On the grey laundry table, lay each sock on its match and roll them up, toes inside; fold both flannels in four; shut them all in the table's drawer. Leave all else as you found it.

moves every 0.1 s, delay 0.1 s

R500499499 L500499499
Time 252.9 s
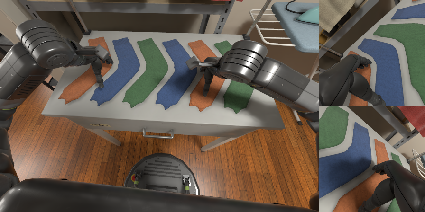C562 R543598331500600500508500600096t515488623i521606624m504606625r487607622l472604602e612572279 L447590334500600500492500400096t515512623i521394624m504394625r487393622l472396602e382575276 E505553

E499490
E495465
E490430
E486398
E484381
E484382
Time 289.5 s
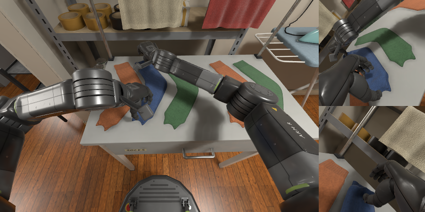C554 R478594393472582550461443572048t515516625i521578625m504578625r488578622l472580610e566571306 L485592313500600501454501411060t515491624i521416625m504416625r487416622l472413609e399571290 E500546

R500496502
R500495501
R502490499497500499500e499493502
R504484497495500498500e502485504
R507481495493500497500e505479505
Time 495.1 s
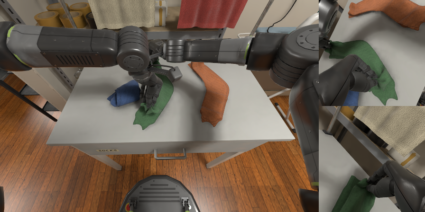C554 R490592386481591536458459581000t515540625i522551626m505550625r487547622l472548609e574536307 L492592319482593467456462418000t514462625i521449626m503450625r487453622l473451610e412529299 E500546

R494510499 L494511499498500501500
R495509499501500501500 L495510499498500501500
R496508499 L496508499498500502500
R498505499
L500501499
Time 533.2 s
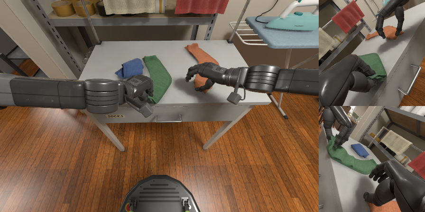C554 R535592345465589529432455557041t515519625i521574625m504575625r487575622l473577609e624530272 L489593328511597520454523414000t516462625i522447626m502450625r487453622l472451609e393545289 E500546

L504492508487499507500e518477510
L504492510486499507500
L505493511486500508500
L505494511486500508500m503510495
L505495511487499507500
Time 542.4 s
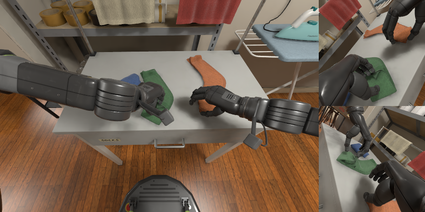C554 R535592316465589529432455557041t515519625i521574625m504575625r487575622l473577609e635542251 L496591315506599512455513411035t515478624i521428625m504428625r488428622l472426609e404534297 E500546

L491499486505501497500
L492499489505501497500
L494499490505502497500
L497501494504501498500
L499504497
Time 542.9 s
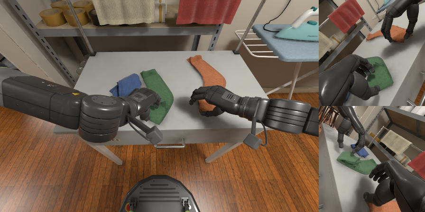C554 R535592316465589529432455557041t515519625i521574625m504575625r487575622l473577609e635542251 L493591310511597520454523414035t515478624i521428625m504428625r488428622l472426609e400537294 E500546

L499508500
L500511500e500506502
L500514500e501508502
L500515500e502510502
L500515501e501512502
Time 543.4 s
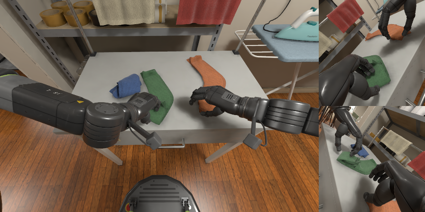C554 R535592316465589530432455557041t515519625i521574625m504575625r487575622l473577609e635542251 L494597310511597521454523414035t515478624i521428625m504428625r488428622l472426609e400541295 E500546

L500513501e501510502
L500508500
hold
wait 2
L500500500t500498500i500502500m500502500r500503500l500502500
L500500501t500496500i500504500m500504500r500505500l500505500
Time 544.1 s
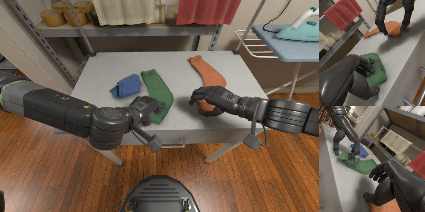C554 R535592316465589529432455557041t515519625i521574625m504575625r487575622l473577609e635542251 L494601311511597521455524414035t515478624i521428625m504428625r488428622l472426609e401544295 E500546

L501499502t500496500i500504500m500504500r500505500l500505500
Lt500496500i500504500m500504500r500505500l501505500
L500499501t500497500i500504500m500504500r500505500l501505500
L500499501t500497500i500504500m500504500r500505500l500505500
L500499501t500496500i500505500m500504500r500506500l500505500
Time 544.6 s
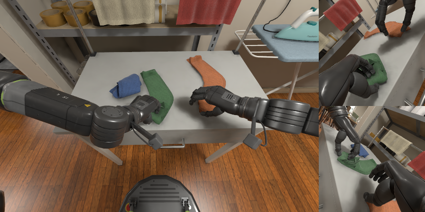C554 R535592316465589529432455557041t515519625i521574625m504575625r487575622l473577609e635542251 L494601312511597521454523414024t515473624i521433625m504434625r488436622l473434609e401544296 E500546

L501499501i500505500m500504500r500506500l500505500
Lt500496500i500505500m500504500r500506500l500505500
L500499501t500496500i500505500m500504500r500506500l500505500
L500499501t500496500i500506500m500504500r500506500l500505500
L500499501t500496500i500506499m500504500r500506499l500505500
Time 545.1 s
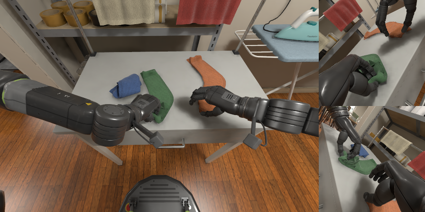C554 R535592316465589529432455557041t515519625i521574625m504575625r487575622l473577609e635542251 L495600312511597521454524414012t515467624i521440626m504440625r488445622l472442609e401544296 E500546

L500499501t500496500i500507499m500504500r500506499l500505500
L500499501t500496500i500506500m500504500r500505500l500505500
L500499501t500495500m500504500l500505500
L500499501t500495500i500506499m500505500
Lt500494500i500507498m500505500
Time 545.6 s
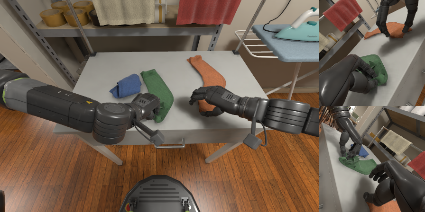C554 R535592316465589529432455557041t515519625i521574625m504575625r487575622l473577609e635542251 L495600313511597521454523414001t515463625i521447626m504446625r488452622l472450609e401544296 E500546

Lt500493499m500505500
Lt500495498i500503499m501501499
Lt501481494i499509497m501504498
Lt503469486i498516493m501508495
Lt505461480i497521490m501511495
hold
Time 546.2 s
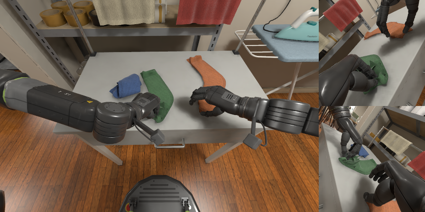C554 R535592316465589529432455557041t515519625i521574625m504575625r487575622l473577609e635542251 L495600314511597521454523414000t515461625i521448626m504449625r488453622l472451609e401544296 E500546

hold
Lm500510494
hold
L500498500498500501500
L500496501494500502500
L501494501492500504500
L501493501490499505500
L502492502489499506500
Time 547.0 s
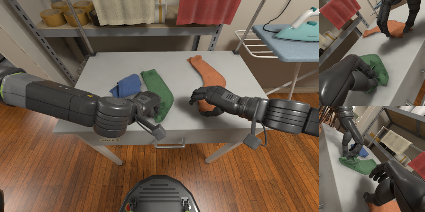C554 R535592316465589529432455557041t515519625i521574625m504575625r487575622l473577609e635542251 L495599314508599515454517413000t516461625i522448626m505450625r488453622l472451609e402541296 E500546

L501492503487499507500t504462480
L501492504487499507500e512480503
L502492504486499507500
L502493505486499507500
L502493504485499508500
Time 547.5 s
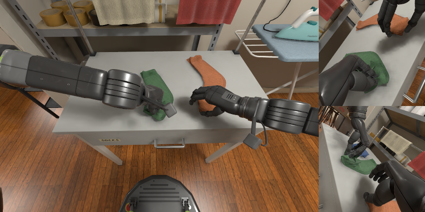C554 R535592316465589529432455557041t515519625i521574625m504575625r487575622l473577609e635542251 L496596315497600494455493411000t516461625i522448626m505450625r488453622l472451609e407532298 E500546

L502494505485497507500
L502494506486496507500
L502495507486495506500
L502495507487496506500
L503496507488496505500
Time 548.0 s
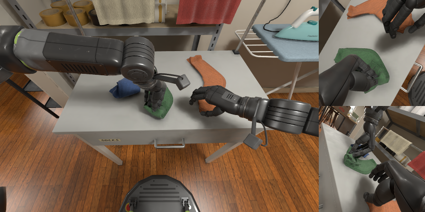C554 R535592316465589529432455557041t515519625i521574625m504575625r487575622l473577609e635542251 L497593317487594470462467414000t516461625i522448626m505450625r488453622l472451609e415530301 E500546

L503497507489497505500
L502497507490497504500
L502498506492497504500
L501498504495498502500
L500499501498499501500
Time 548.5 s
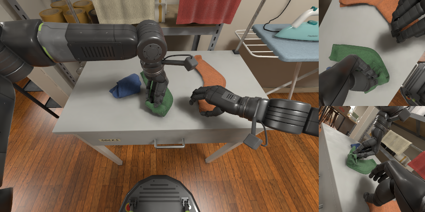C554 R535592316465589529432455557041t515519625i521574625m504575625r487575622l473577609e635542251 L498592320482586452470449420000t516461625i522448626m505450625r488453622l472451609e422531303 E500546

hold
hold
hold
L500499500499499500500
L500499501497499501500
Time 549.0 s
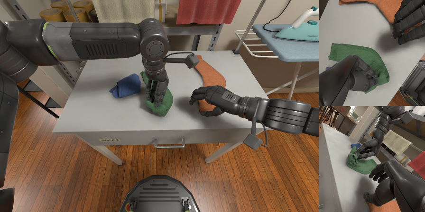C554 R535592315465589529432455557041t515519625i521574625m504575625r487575622l473577609e635542251 L498592320482585450471447420000t516461625i522448626m505450625r488453622l472451609e423531304 E500546

L500500503495498502500
L501500504494498502500
L501501504493497502500
L501501505493498502500
L501501506493497502500
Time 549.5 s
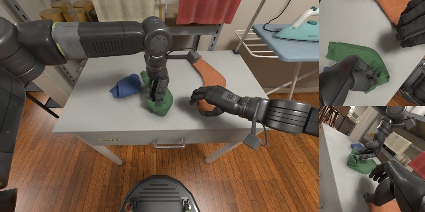C554 R535592316465589529432455557041t515519625i521574625m504575625r487575622l473577609e635542251 L499592322481580443475440424000t516461625i522448626m505450625r488453622l472451609e426532305 E500546

L501501507493497502500e513502503
L502502506493497502500
L502502507493497503500
L502503507493497503500
L502503507493497502500
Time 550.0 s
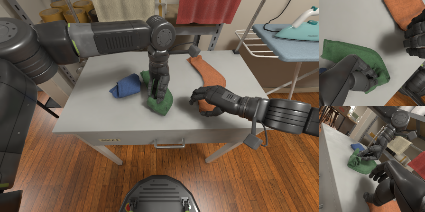C554 R535592315465589529432455557041t515519625i521574625m504575625r487575622l473577609e635542251 L500593325482572433481431431000t516461625i522448626m505450625r488453622l472451609e432534306 E500546

L502506506493497501500
L501507506494497501500
L501509505495498502500
L501508505496498501500
L500506502
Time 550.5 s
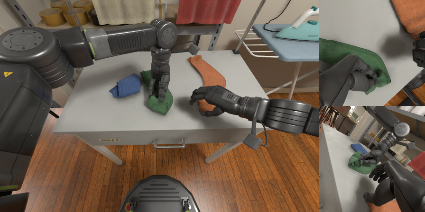C554 R535592315465589529432455557041t515519625i521574625m504575625r487575622l473577609e635542251 L501595328483563425486423438000t516461625i522448626m505450625r488453622l472451609e438538308 E500546

hold
hold
L499499499
hold
L499499499503500500500
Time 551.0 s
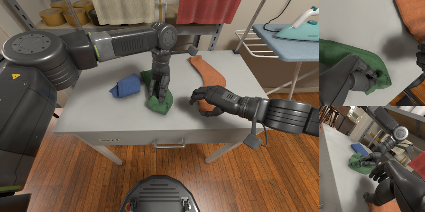C554 R535592315465589529432455557041t515519625i521574625m504575625r487575622l473577609e635542251 L501597329484562423487421440000t516461625i522448626m505450625r488453622l472451609e439540308 E500546

L499498498509500498500
L499497497514500497500
L499497496517500496500
L498498495517500496500e479486495
L498498496517500496500
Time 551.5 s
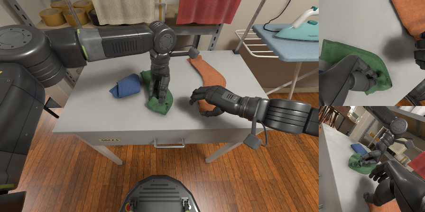C554 R535592315465589529432454557041t515519625i521574625m504575625r487575622l473577609e635542251 L501597328486575436484434426000t516461625i522448626m505450625r488453622l472451609e434537307 E500546

L498498496516499496500
L499498496516499496500
L499498496513500497500
L499498497508500498500
L499499499
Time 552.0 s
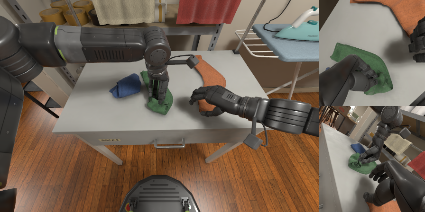C554 R535592315465589529432455557041t515519625i521574625m504575625r487575622l473577609e635542251 L501597328490589456481455413000t516460625i522448626m505450625r488453622l472451609e425531304 E500546

hold
hold
hold
L500499500505500499500
L501498501509500498500t502475488i498512495m499502498r499494501l499494501
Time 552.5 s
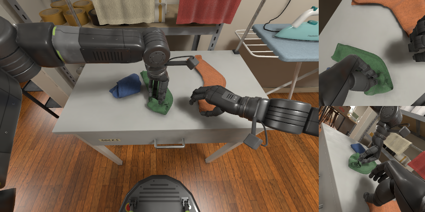C554 R535592315465589529432455557041t515519625i521574625m504575625r487575622l473577609e635542251 L501597328491590457481456412000t516460625i522448626m505450625r488453622l472451609e425531304 E500546

L501497502512500497500t500498497i499495499m499489500r499484501l498486501
L501497503513500497500t499516500i499484500m500481501r499477500l500480500
L501497504513500497500t500520500i499483500m500484500r500482500l501482499e496492497
L501495504513500497500t500519500i499485499m500488500r501490499l502490499
L500495504513500497500t500507500i500494499m500495500l501495499
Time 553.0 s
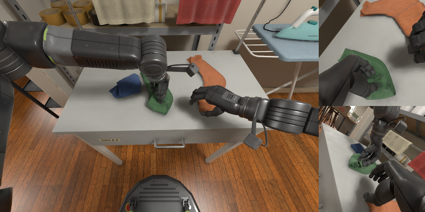C554 R535592315465589529432455557041t515519625i521574625m504575625r487575622l473577609e635542251 L502597330495597476480476405028t515475624i521432626m504432625r487430622l472429610e423529303 E500546

L500496504513500497500
L500497503513500497500
L500497502513500497500t500499500
L499493500513500497500
L499490500512500497500
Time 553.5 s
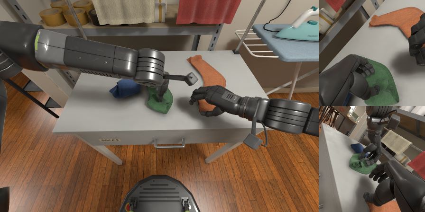C554 R535592316465589529432455557041t515519625i521574625m504575625r487575622l473577609e635542251 L503595333499600498479497402035t515479624i521428625m504428625r488428622l472426609e421527302 E500546

L499487501508500498500
L499488501
L499488501
L499489500
hold
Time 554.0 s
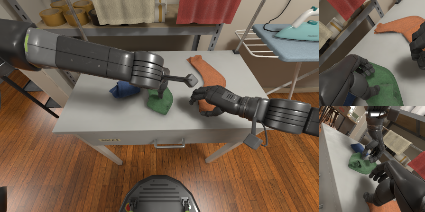C554 R535592316465589529432455557041t515519625i521574625m504575625r487575622l473577609e635542251 L503590334502600507479507402035t515478624i521428625m504428625r488428622l472426609e419525301 E500546

hold
L499499499
hold
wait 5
L497499491501502500500t500503500i500497500m500497500r500496500l500496500e499496498
L495499483503503499500t500506500i500494500m500494500r500494500l500494500e493495496
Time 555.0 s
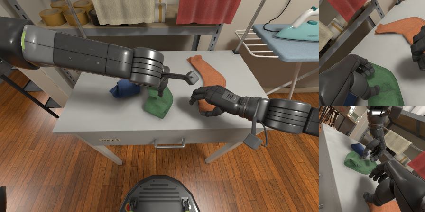C554 R535592316465589529432455557041t515519625i521574625m504575625r487575622l473577609e635542251 L503589334501600507479507402035t515478624i521428625m504428625r488428622l472426609e419525301 E500546

L493499477504504499500
L492499475504504498500
L492501475504505499500
L492501475504506498500
L493501477505506499500
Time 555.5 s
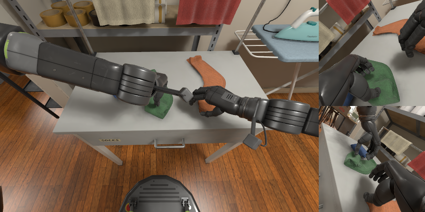C554 R535592316465589530432455557041t515519625i521574625m504575625r487575622l473577609e635542251 L500590325504599512473513404046t515484624i521423625m504422625r488422622l472421609e415524299 E500546

L494501480505506498500
L496502485505506499500
L496503490504505498500e492504498
L498507495503504499500e496505500
L499511498e500507502
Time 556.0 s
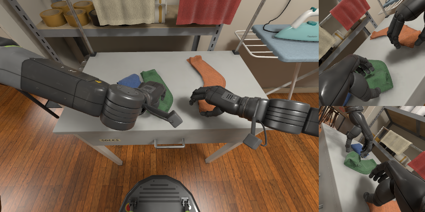C554 R535592316465589529432454557041t515519625i521574625m504575625r487575622l473577609e635542251 L499590317507598519465521409046t515484624i521423625m504422625r488422622l472421609e411526298 E500546

L500514500
L499519500
L500518501
L500516502
L500509501
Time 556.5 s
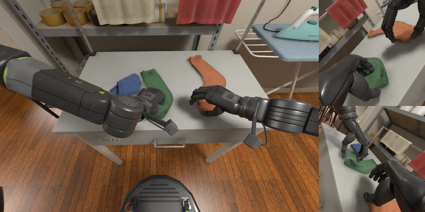C554 R535592316465589529432455557041t515519625i521574625m504575625r487575622l473577609e635542251 L499598317508598520463522410046t515484624i521422625m504422625r488422622l472421609e411531299 E500546

hold
hold
hold
L499500500t500496500i500502500m500502500r500503500l500504500
L500499501t500494500i500504500m500505500r500505500l500506500
L500499502i500504500r500505500l500506500
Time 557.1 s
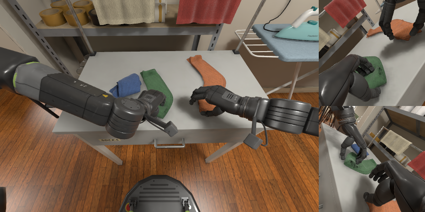C554 R535592316465589529432454557041t515519625i521574625m504575625r487575622l473577609e635542251 L499600317508598520463522410046t515483624i521423625m504423625r488423622l472422609e411533300 E500546

Lt500496500i500504500m500505500r500505500l500506500
L500499501t500496500i500504500m500505500r500505500l500506500
L500499501i500504500m500505500r500505500l501505500
L500499501t500496500i500504500m500505500r500505500l501505500
L500499501t500496500i500504500m500505500r500505500l500505500
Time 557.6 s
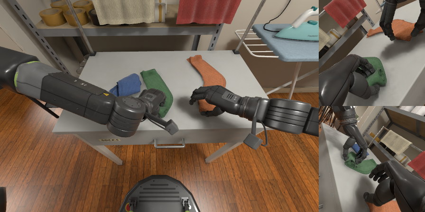C554 R535592316465589529432455557041t515519625i521574625m504575625r487575622l473577609e635542251 L499600318508598520463522410031t515476624i521429625m504430625r488431622l472432609e412533300 E500546

L500498501t500496500i500504500m500505500r500505500l500504500
L500498501t500496500i500504500m500505500r500505500l500504500
L500498501t500495500i500504500m500505500r500505500l500504500
L500499501t500495500i500504500m500505500r500505500l500504500
L500499502t500495500i500505500m500506500r500505500l500504500
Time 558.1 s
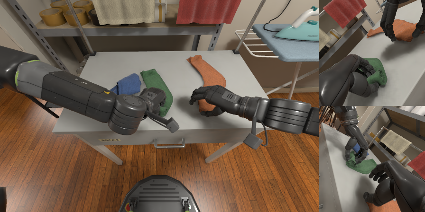C554 R535592316465589529432455557041t515519625i521574625m504575625r487575622l473577609e635542251 L500600319508598520463522410019t515471624i521435625m504437626r488439622l472439609e412533300 E500546

L500499502t500495500i500505500m500506500r500506500l500504500
L500499501t500495500i500505500m500506499r500506500l500505500e502496500
L500499501t500494500i500505500m500507499r500506500l500505500
L500499501t500493499i500506500m500507499r500506499l500505500
L500499502t500492499i500506499m500507499r500506499l500505500
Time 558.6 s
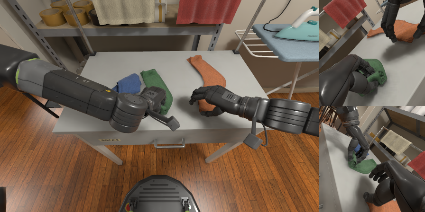C554 R535592316465589529432455557041t515519625i521574625m504575625r487575622l473577609e635542251 L500600321508598520463522410009t515466625i521441626m504443626r487447622l472446609e412532300 E500546

Lt500496499i500508499m500503499
L500499501i500508499
Li500508499
L499499500t500487497i499506498m500504498
Lt502473491i498512495m501508497
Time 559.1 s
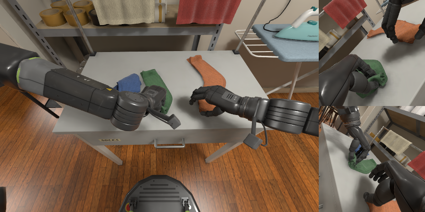C554 R535592316465589529432455557041t515519625i521574625m504575625r487575622l473577609e635542251 L501599322508598520463522410006t515468626i522447626m504446626r487452622l472451609e413532300 E500546

Lt504462483i498518491m501511495
Lt505459480i498522490m501512494
hold
hold
Lt505460480m502513494
Li499524490
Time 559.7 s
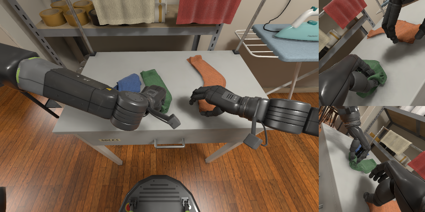C554 R535592316465589529432455557041t515519625i521574625m504575625r487575622l473577609e635542251 L501599322508598520463522410002t515464625i520446627m503447626r487452622l472451609e412532300 E500546

Li499524489
hold
Lt505459479
Lm500514493
L499499500498499501500
L500497500496499502500
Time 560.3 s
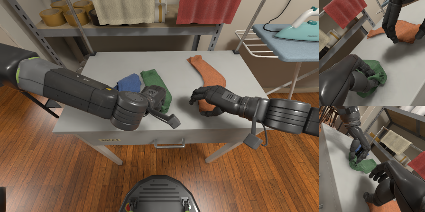C554 R535592316465589529432455557041t515519625i521574625m504575625r487575622l473577609e635542251 L500599322508598521463522410002t515464626i520446627m505447627r487452622l472451609e412532300 E500546

L500495501494499502500
L500495500493499502500
L499494501492499503500
L500494501491498503500m501513493
L501493502490498503500
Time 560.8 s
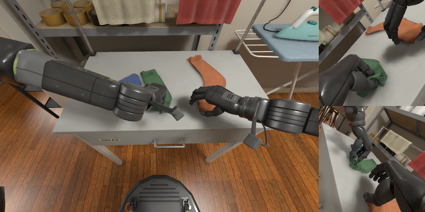C554 R535592316465589529432455557041t515519625i521574625m504575625r487575622l473577609e635542251 L500598322504599511464512407002t515464626i520446627m504447627r487452621l472451609e413529300 E500546

L501493502490498503500
L500493502490499504500e507488499
L500493502489499504500
L501494503489498504500
L501494503488498504500
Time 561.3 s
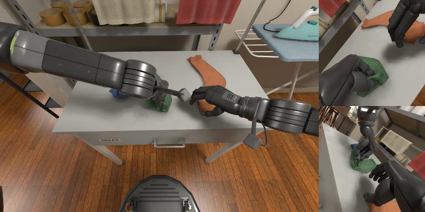C554 R535592316465589529432455557041t515519625i521574625m504575625r487575622l473577609e635542251 L501595322498600494466494406002t515464626i520446626m504447627r487452621l472451609e416524299 E500546

L500494504488497505500
L500494504488497504500
L501495504488496503500
L501495505488494503500
L501496506488493503500
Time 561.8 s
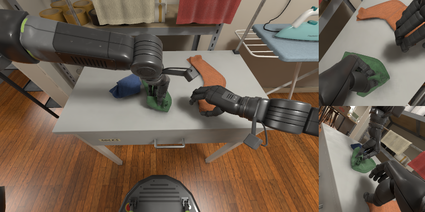C554 R535592316465589529432455557041t515519625i521574625m504575625r487575622l473577609e635542251 L501593324493596474472473408002t515464626i520447626m504447627r487452621l472451609e420523301 E500546

L501495508488493503500
L501496508488493502500
L501496509488493502500
L501498509489493503500
L501498510489494503500
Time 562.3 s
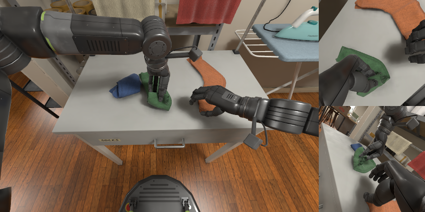C554 R535592315465589529432455557041t515519625i521574625m504575625r487575622l473577609e635542251 L502591327493589455484454413002t515464626i520447626m504447627r487452621l472451609e426525303 E500546

L501498509489493502500
L501499509489493501500e514506504
L501501508490492501500e514507504
L500502508491493501500e514507504
L500503508491493500500
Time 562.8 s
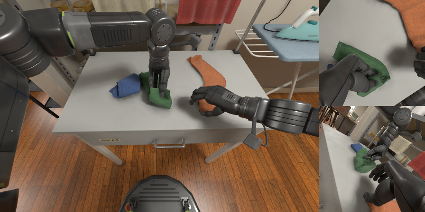C554 R535592315465589529432455557041t515519625i521574625m504575625r487575622l473577609e635542251 L503590331497579439495438421002t514464626i520447626m504447627r487452621l472451609e432528305 E500546

L500503508491493500500
L500504508492493500500
L500505507492493500500
L500506506493494500500
L500507506493494500500
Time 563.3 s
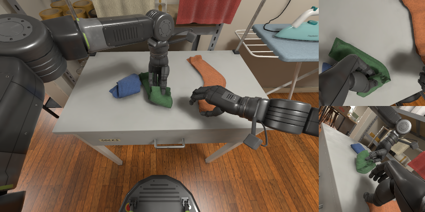C554 R535592315465589529432455557041t515519625i521574625m504575625r487575622l473577609e635542251 L504592335504569428504428431002t514464626i520447626m504447627r487452621l472451609e437533307 E500546

L500509506494495500500
L500511506495496499500
L499509503496497499500
L499504501
L499500499500500500500
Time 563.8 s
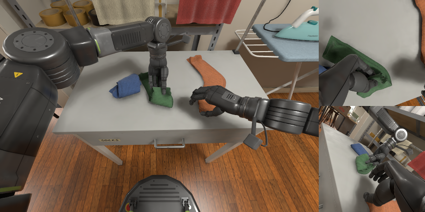C554 R535592315465589529432455557041t515519625i521574625m504575625r487575622l473577609e635542251 L504597338511562422508421439002t514464626i520447626m504447626r487452621l472451609e441539308 E500546

hold
hold
hold
L499498499505500501500
L499497497511500501500
